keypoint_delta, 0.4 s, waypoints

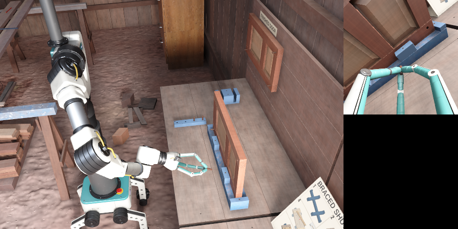R 92 1131 1024, 90 44 9, -37 84 -41, 2, tips 0 -6 198, 6 3 199, -9 5 199. Base. Camera 1972, -3 62 79, 100 5 0

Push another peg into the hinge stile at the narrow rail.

R533558370516413503532410508t500508497i487494495m515492494 B500500500
